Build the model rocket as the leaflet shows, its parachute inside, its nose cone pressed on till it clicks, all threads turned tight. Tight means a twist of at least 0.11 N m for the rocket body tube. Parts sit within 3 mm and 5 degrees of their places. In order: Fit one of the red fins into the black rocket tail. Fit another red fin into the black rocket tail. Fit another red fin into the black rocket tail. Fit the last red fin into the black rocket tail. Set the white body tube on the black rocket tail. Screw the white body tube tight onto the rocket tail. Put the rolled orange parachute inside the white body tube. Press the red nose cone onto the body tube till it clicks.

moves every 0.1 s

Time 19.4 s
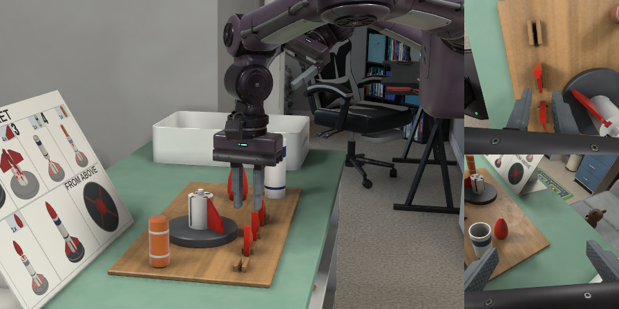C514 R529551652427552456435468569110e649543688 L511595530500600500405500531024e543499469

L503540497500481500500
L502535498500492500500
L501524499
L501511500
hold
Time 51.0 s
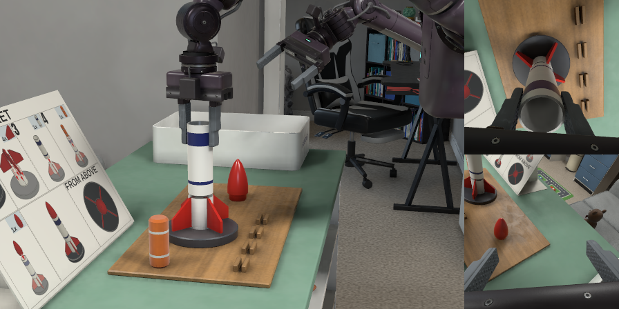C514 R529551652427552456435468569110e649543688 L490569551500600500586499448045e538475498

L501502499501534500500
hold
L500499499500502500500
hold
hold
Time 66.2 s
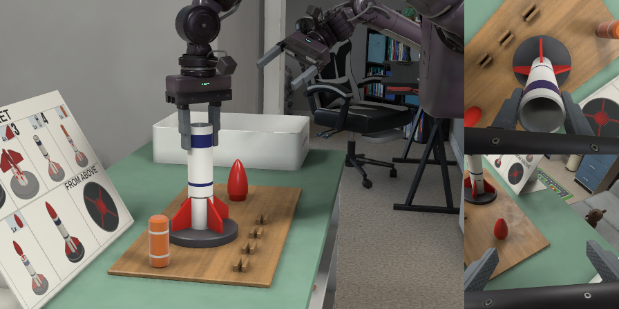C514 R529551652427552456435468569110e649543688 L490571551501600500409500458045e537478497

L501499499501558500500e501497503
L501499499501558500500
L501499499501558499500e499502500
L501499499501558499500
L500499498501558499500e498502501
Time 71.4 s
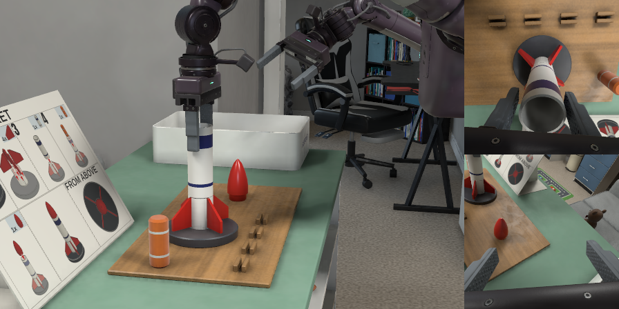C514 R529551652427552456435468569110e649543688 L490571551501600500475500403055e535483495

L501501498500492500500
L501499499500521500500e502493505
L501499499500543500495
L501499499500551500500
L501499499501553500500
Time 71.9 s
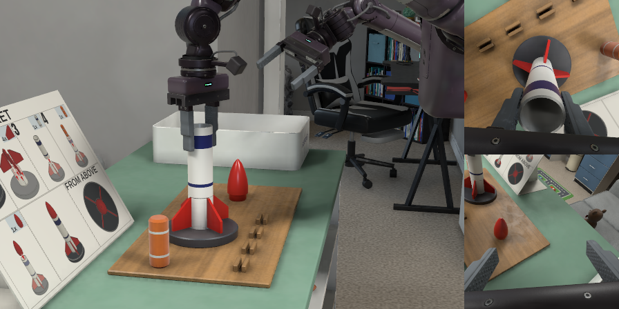C514 R529551652427552456435468569110e649543688 L490571551501600500425500434045e536480496

L501499499501553500500
L501499499501553500500
L501499499501553500500
L501499499501553500500e500498503
L501499499501553499500
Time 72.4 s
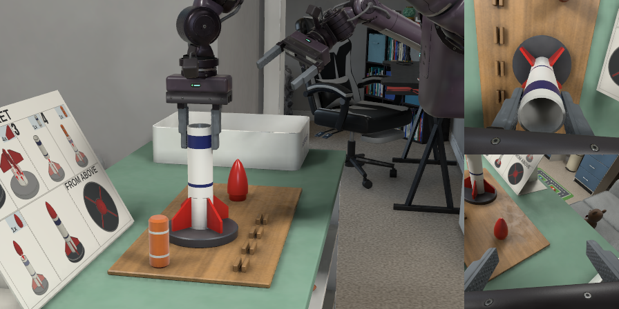C514 R529551652427552456435468569110e649543688 L490571551500600499404501529045e537477497

L501499499501553499500e498503501
L501499499501553500500
L500499499501552500500e499502502
L500499499501553500500
L500499499501553500500e498502501
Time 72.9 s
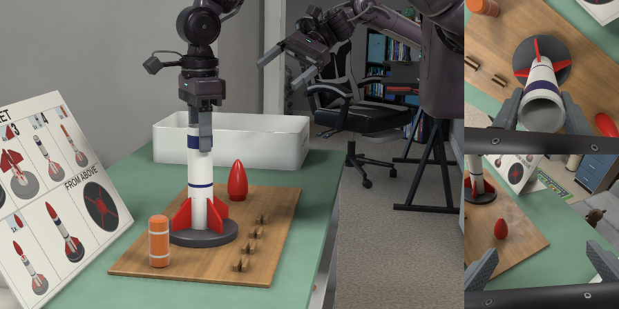C514 R529551652427552456435468569110e649543688 L490571551501600500475500597045e538476498

L500499499501553500500
L500499499501552500500e499502501
L500499499501553500500e498505500
L500499499501553500500
L500499499501553500500e499501502
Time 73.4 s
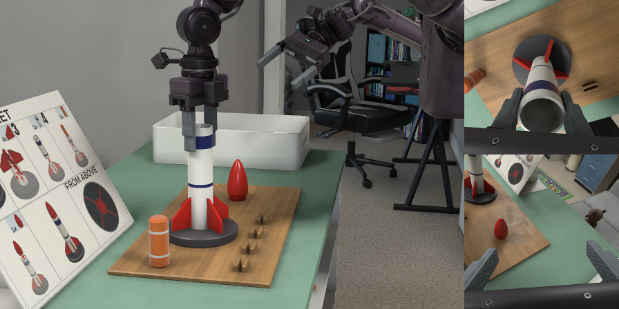C514 R529551652427552456435468569110e649543688 L490571550500600499569500573045e537476498

L500499500501553499500
L501499500501553499500e499501501
L501499500501552499500
L501499500501544499500e498503500
L501499500501537499500
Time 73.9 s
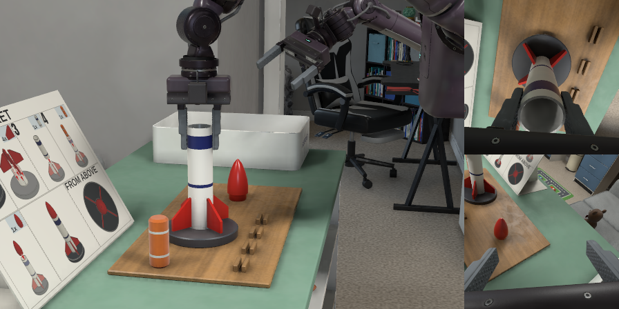C514 R529551652427552456435468569110e649543688 L490571550500600499600500490046e537477498

L501499499501534499500e499501502
L501499499501534499500
L501499499501533499506e498503501
L500499498500531499506
L501500499500520499505
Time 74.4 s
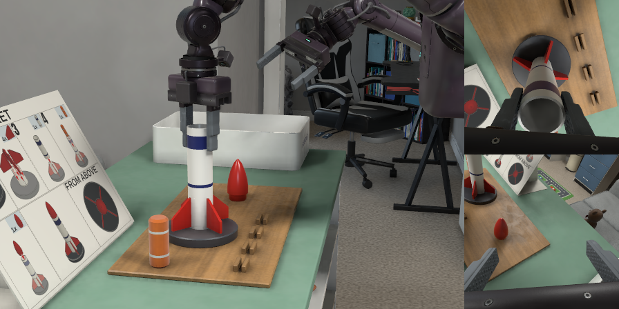C514 R529551652427552456435468569110e649543688 L490571551501600500578499437046e537476497

hold
hold
hold
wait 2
L500500499500508499500
L500500499500514499500
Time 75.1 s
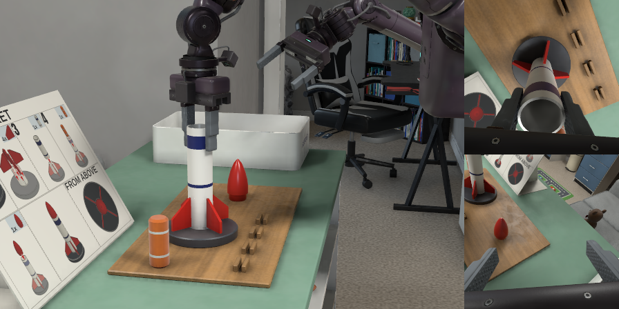C514 R529551652427552456435468569110e649543688 L490571551501600500571500429045e537476498

L500500498500510500500
hold
hold
hold
L501500499500501500515
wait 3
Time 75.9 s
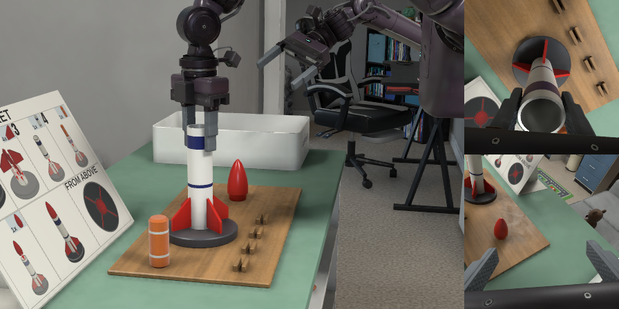C514 R529551652427552456435468569110e649543688 L490571551500600500567500426055e538475498

hold
hold
hold
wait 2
L501489499
L501476499
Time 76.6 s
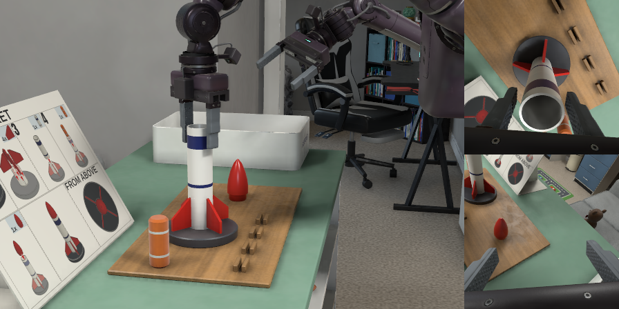C514 R529551652427552456435468569110e649543688 L490568551501600500566500425060e538475498

L501462499
L500456496500497500497
L498473481500485504500
L496496467501470509500
L495509464504459513500
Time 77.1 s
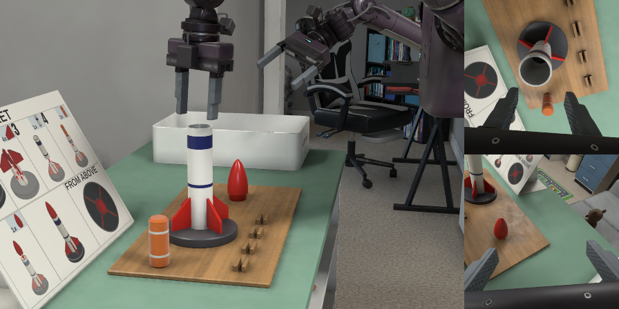C514 R529551652427552456435468569110e649543688 L488556542491600500586508450057e544470490

L495512470506454515500
L495514475509453515500
L495514477512453515500e510518469
L495514477515453515500e512519470
L495514478518455515500e511527469
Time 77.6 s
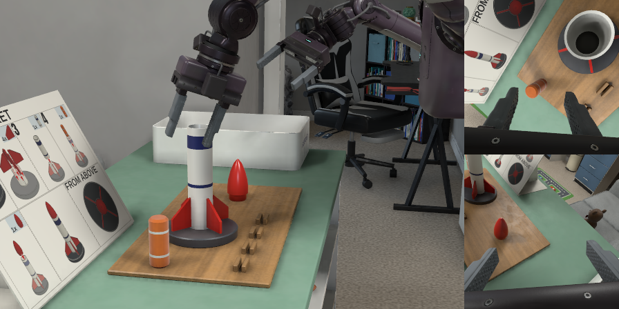C514 R529551652427552456435468569110e649543688 L485564528462593500585535539057e550480470

L494515478520456515500e511533469
L494516477522457515500e513531473
L493517480525458516500e515532475
L492518482527460515500e516534477
L490524484526466514500e515530482
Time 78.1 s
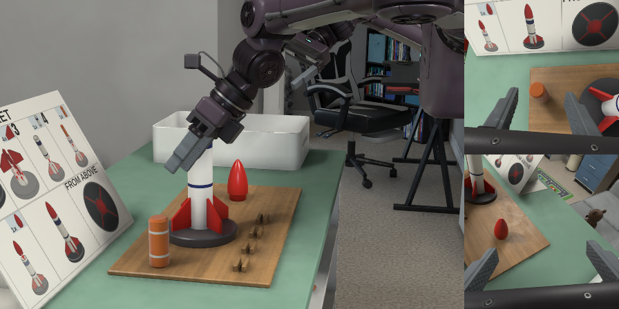C514 R529551652427552456435468569110e649543688 L481574517437578500519516597057e559498455

L489529486523473512500
L490527491514484507500
L492520497e498513501
L496511501e497508502
hold
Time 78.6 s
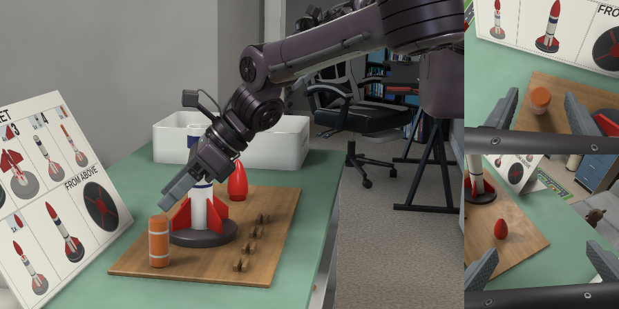C514 R529551652427552456435468569110e649543688 L476585514431572499498500600057e561507452

hold
hold
hold
hold
hold
L500499501
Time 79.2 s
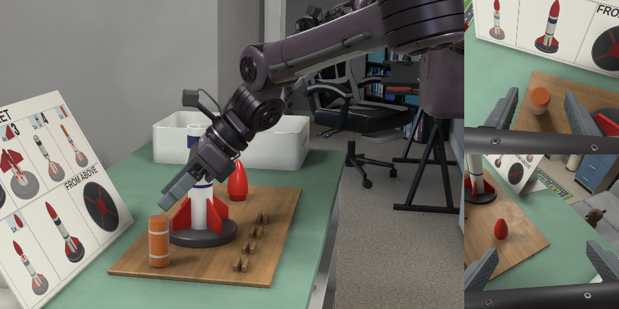C514 R529551651427552456435468569110e649543688 L476585514431572499499500600057e561507452

hold
hold
hold
L497510499
L493521498
L492523498
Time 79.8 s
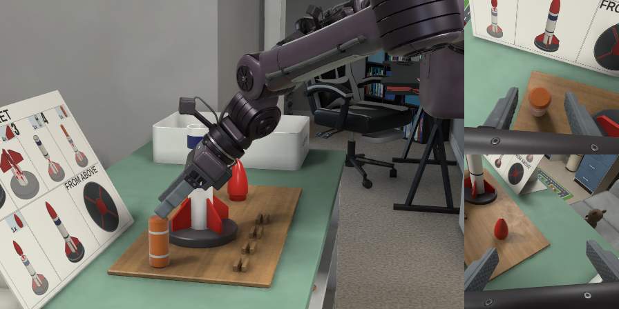C514 R529551652427552456435468569110e649543688 L474589514431572499499500600057e559508454

L493519499
L497511500
hold
hold
L501499499500500500464
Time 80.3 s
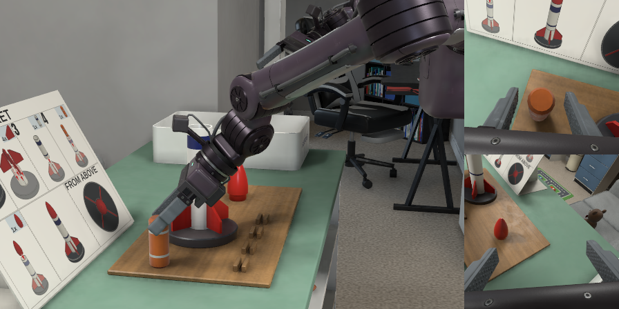C514 R529551652427552456435468569110e649543688 L472595514431572499499500600057e556509455

hold
hold
L501499500
hold
hold
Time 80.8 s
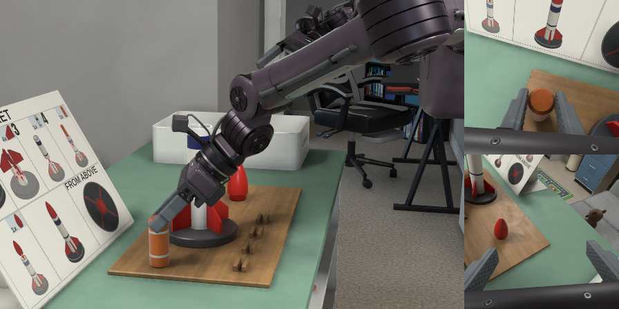C514 R529551652427552456435468569110e649543688 L472595514431572499499500600032e556509455

hold
hold
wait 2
L501489500
L501478500
L502465502500502500500
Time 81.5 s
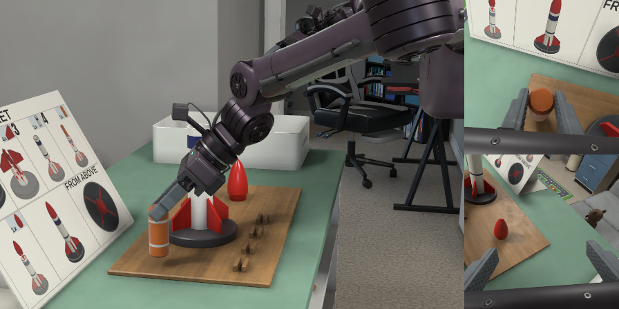C514 R529551651427552456435468569110e649543688 L472589514431572499499500600031e558508454

L503454505500503500500e508487496
L506449509500505500500e506485497
L507448514500507499500
L509450520500508499500
L511451525500508499500
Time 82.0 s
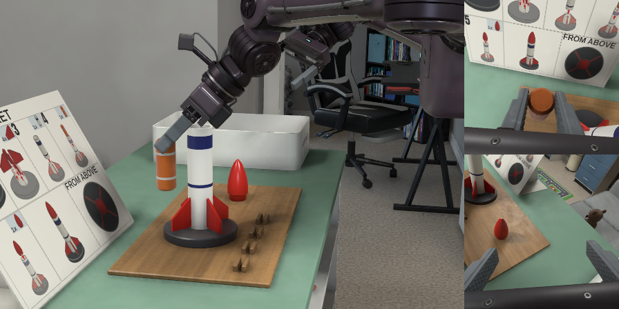C514 R529551651427552456435468569110e649543688 L476561522431572508512500599031e562501452

L514454529500508500500
L515456533500508500500e491479511
L517460537500508500500e488476515
L518464539500508500500e487476518
L518473540500507501500
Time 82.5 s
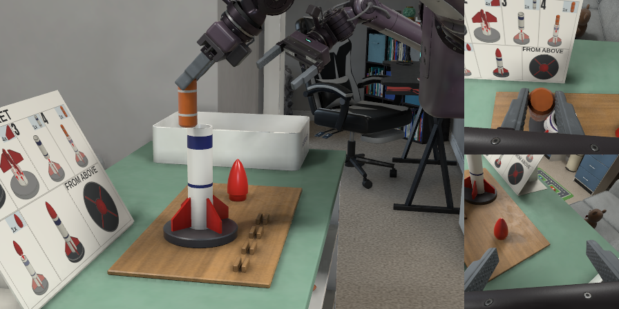C514 R529551652427552456435468569110e649543688 L484539542433572518526500596031e557490459

L517484537500505501500
L512500524500503500500
L506512509
L502511501
hold
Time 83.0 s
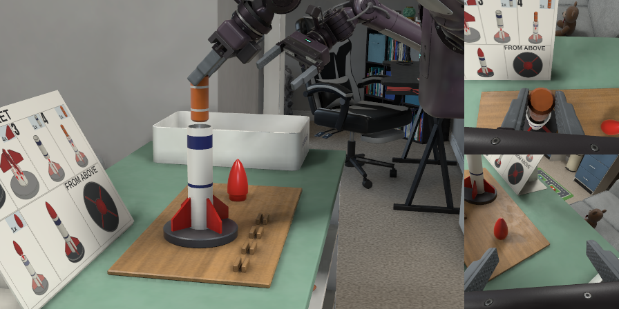C514 R529551652427552456435468569110e649543688 L488541551434572521530500595031e551486465

hold
hold
hold
hold
hold
L501500498
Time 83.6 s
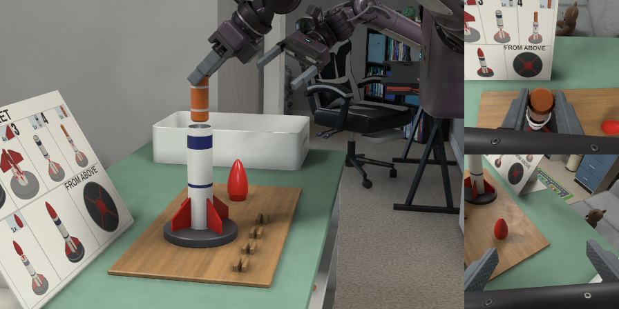C514 R529551652427552456435468569110e649543688 L488541551434572521530500595031e551486465

hold
hold
hold
L501503500
L501508500
L501513500
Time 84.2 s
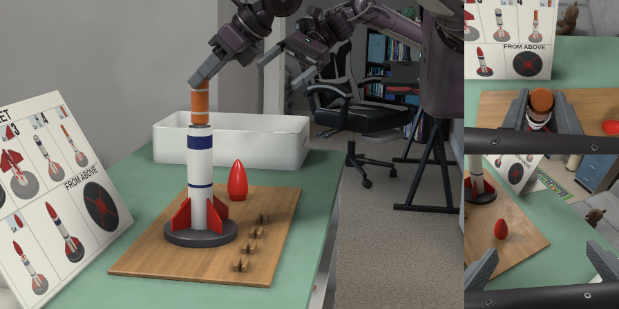C514 R529551652427552456435468569110e649543688 L488542551434572521530500595031e551487465

L501517499
L501520499
L501522499e497507500
L501522499e497506500
L501519499
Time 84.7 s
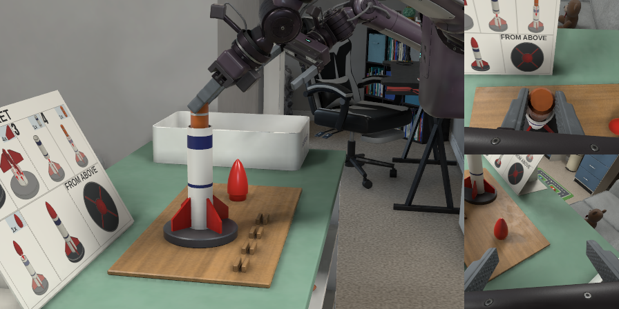C514 R529551652427552456435468569110e649543688 L488554551434572521530500595031e549491465

L501513499
L501508499
L501504499
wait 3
L501499499500500500510
L501499499500500500503
hold
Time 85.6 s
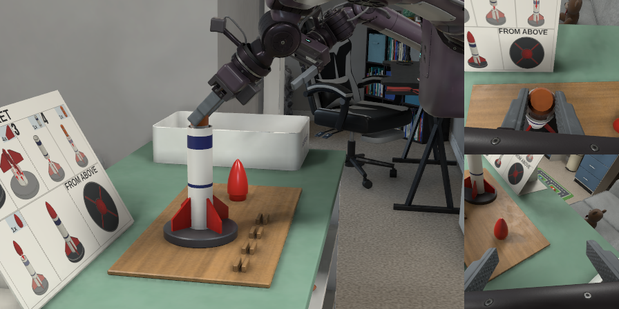C514 R529551652427552456435468569110e649543688 L488558551434572521530500595031e549493465

hold
hold
hold
hold
hold
L506490499
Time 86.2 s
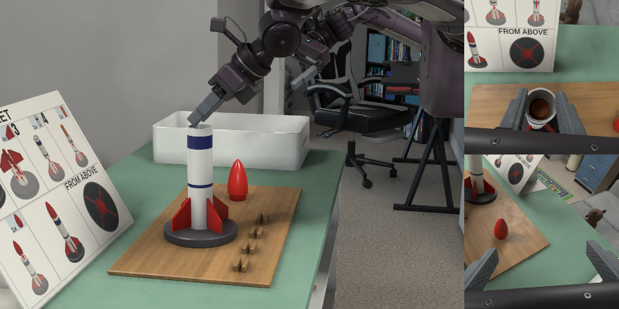C514 R529551652427552456435468569110e649543688 L488558551434572521530500595034e549493465

L512482502500501500538
L521485516500503500500
L528496533500507499500e486487523
L529510544500510499500e480491531
L526521548500513499500e478499532
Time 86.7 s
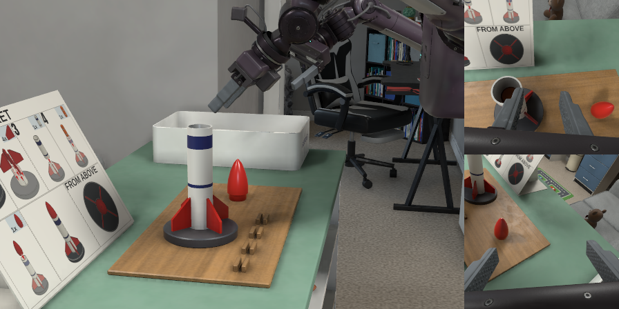C514 R529551652427552456435468569110e649543688 L499555564437573527539500592051e544488473

L524527548500514500500
L523529547500514500500
L522531545501515501500
L519533544501514501500e483519530
L514536539501512501500e485521531
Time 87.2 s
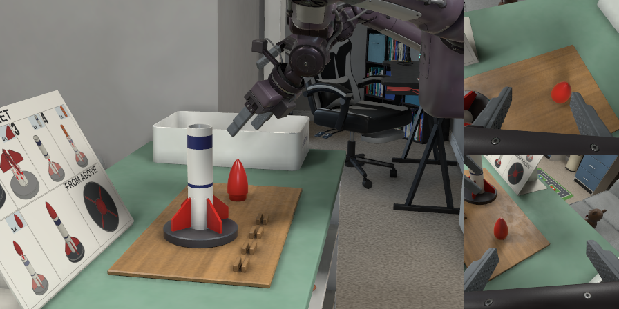C514 R529551652427552456435468569110e649543688 L510572590446573543562500578072e532494492

L509537534502510501500e488523526
L503531522502506501500
L498522511
L498511503
hold
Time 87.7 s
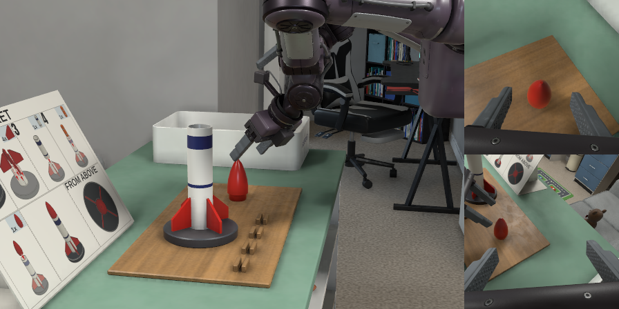C514 R529551652427552456435468569110e649543688 L512587602450571549569500572072e528503501

hold
hold
L497511502
L494523505
L491533508
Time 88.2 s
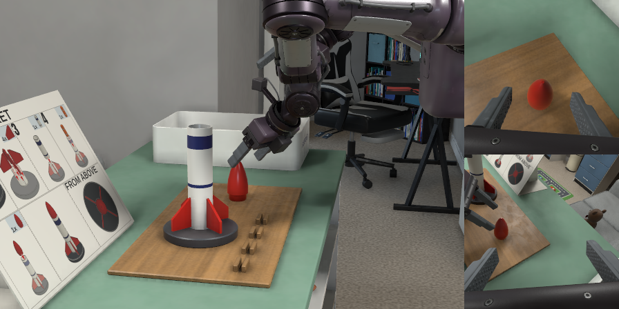C514 R529551652427552456435468569110e649543688 L510592603449571549569500572072e527506502

L490538510
L492533509
L494522506
L498511502
hold
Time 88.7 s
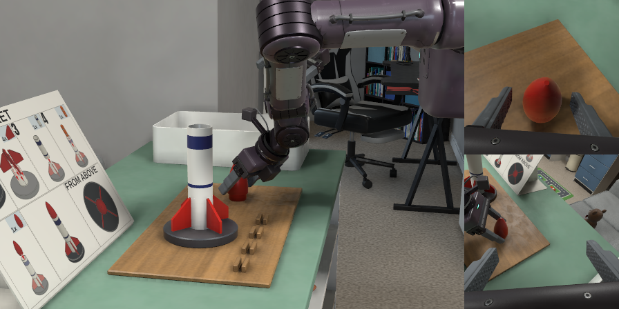C514 R529551652427552456435468569110e649543688 L506607608450571549569500572072e527515509

hold
L500499499500500500461
L500499499
hold
hold
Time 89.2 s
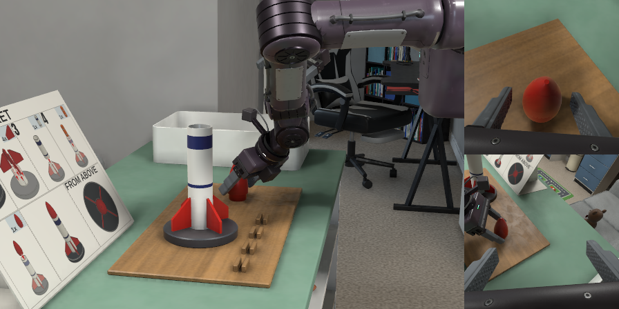C514 R529551652427552456435468569110e649543688 L506607607450571549569500572072e527515509

hold
hold
hold
hold
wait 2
L501489499e500493500
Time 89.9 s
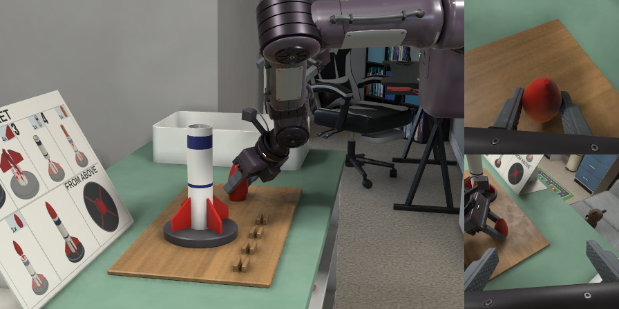C514 R529551652427552456435468569110e649543688 L506607607450571549569500572043e527515509

L501478498e499486497
L499465494500499500500
L497456489499497500500
L494452481499494499500
L492452474499491499500
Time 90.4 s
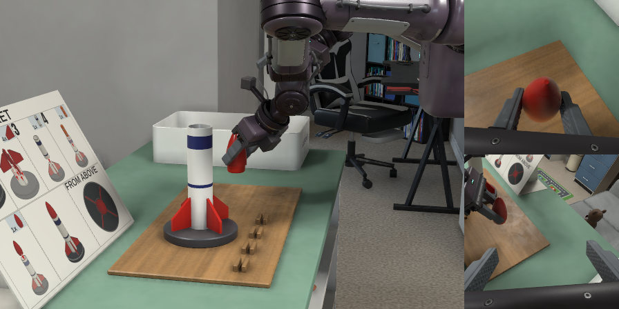C514 R529551652427552456435468569110e649543688 L505587603448572546566500575043e528504502

L490455467499490499500e508474479
L488458463499489500500e510475477
L487460460499489500500e512479475
L487463458500489500500e514483473
L486465456500488500500e516485471
